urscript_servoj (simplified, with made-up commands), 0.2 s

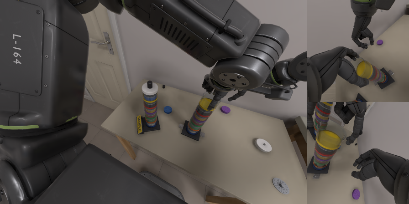R joints 124 45 -116 106 117 -47 -8, 502 -101 202, -1 0 -100, 50 87 0, 14, tips 13 26 105, 20 52 106, 5 53 105, -9 34 55, -18 33 50. L joints 143 11 -113 116 96 -66 100, 419 -37 237, 0 0 -100, -100 0 0, 67, tips 13 0 104, 20 -79 105, 5 -80 105, -9 -35 49, -18 -34 45. Torso joints 621. Base. Camera 123 34 489, 59 29 -75, 44 -90 0
right: servoj([2.1665, 0.7926, -2.0253, 1.8552, 2.0499, -0.8145, -0.1429])
right: rq_move(211)
right: set_thumb([0.013, 0.026, 0.105])
right: set_index([0.020, 0.052, 0.106])
right: set_middle([0.005, 0.053, 0.105])
right: set_ring([-0.009, 0.034, 0.055])
right: set_little([-0.018, 0.033, 0.050])
left: servoj([2.4949, 0.1965, -1.9697, 2.0254, 1.6757, -1.1509, 1.7528])
left: rq_move(43)
left: set_thumb([0.013, 0.000, 0.104])
left: set_index([0.020, -0.079, 0.105])
left: set_middle([0.005, -0.080, 0.105])
left: set_ring([-0.009, -0.035, 0.049])
left: set_little([-0.018, -0.034, 0.045])
set_torso([0.621])
set_base([0.000, 0.000, 0.0000])

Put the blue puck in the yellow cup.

right: rq_move(210)
right: set_middle([0.005, 0.053, 0.106])
right: set_little([-0.018, 0.033, 0.049])
left: rq_move(38)
left: set_thumb([0.013, 0.001, 0.104])
left: set_index([0.020, -0.078, 0.105])
left: set_middle([0.005, -0.081, 0.105])
left: set_ring([-0.009, -0.034, 0.052])
left: set_little([-0.018, -0.033, 0.048])
set_base([0.000, 0.000, -0.0001])
